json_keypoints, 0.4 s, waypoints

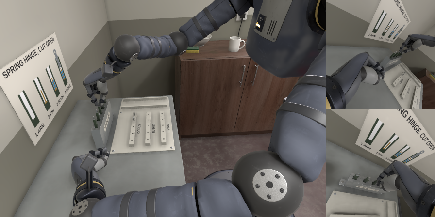R 626 -34 128, 8 -2 -100, 97 -25 9, 0, tips 14 41 125, 17 55 126, 7 45 63, -10 43 56, -23 42 52. L 592 140 69, -37 -86 -34, -92 40 0, 0, tips 13 -39 123, 21 -48 125, 4 -49 125, -12 -51 122, -28 -53 110. Base. Camera 436 547 499, -4 -81 -58, -100 7 -3
{"right": {"points": [615.6, -31.9, 247.7, 616.0, -31.9, 127.3, 635.3, -36.9, 129.0], "thumb": [14.4, 40.6, 124.5], "index": [16.6, 55.1, 126.2], "middle": [6.5, 44.8, 63.3], "ring": [-10.1, 43.0, 56.4], "little": [-22.5, 41.9, 51.6]}, "left": {"points": [637.2, 243.3, 110.1, 583.3, 143.8, 68.9, 601.7, 135.8, 68.9], "thumb": [13.2, -39.4, 123.3], "index": [21.4, -48.1, 124.9], "middle": [3.8, -49.3, 124.7], "ring": [-12.3, -50.9, 121.8], "little": [-27.6, -53.1, 109.6]}, "base": [0.0, 0.0, 0.000]}

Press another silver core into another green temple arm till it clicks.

{"right": {"points": [615.4, -32.1, 251.8, 613.6, -31.6, 131.2, 637.0, -37.6, 133.3], "thumb": [14.3, 32.9, 124.6], "index": [16.5, 60.9, 126.2], "middle": [6.5, 42.8, 67.3], "ring": [-10.1, 41.5, 59.5], "little": [-21.7, 40.4, 54.3]}, "left": {"points": [637.1, 243.3, 110.4, 583.2, 143.8, 69.2, 601.6, 135.8, 69.2], "thumb": [14.3, -42.2, 122.8], "index": [21.7, -50.2, 124.9], "middle": [3.9, -49.3, 123.9], "ring": [-12.3, -51.2, 121.7], "little": [-27.5, -53.5, 109.6]}, "base": [0.1, 0.0, 0.000]}
